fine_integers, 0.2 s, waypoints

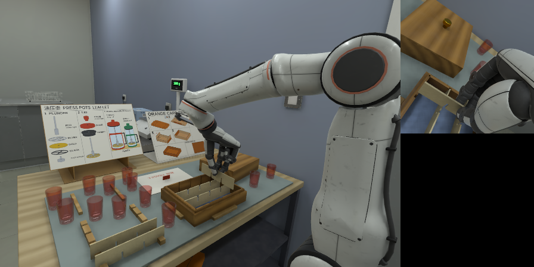R 495 -153 966, 0 -3 -100, -4 -100 3, 0, tips 21 58 176, 34 77 178, 9 77 178, -14 60 80, -31 59 72. Base. Camera 4 405 1278, 71 -66 -23, -67 -74 6
49502,-15301,96572,31079,-620,21,0,2108,5774,17573,3360,7651,17758,864,7672,17752,-1437,6013,7954,-3105,5939,7193,0,0,0

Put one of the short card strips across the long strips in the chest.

49470,-15332,96224,31015,-591,31,0,2320,7405,16967,3163,6788,17420,802,6807,17354,-1471,6052,7925,-3044,5933,7180,-2,-20,0
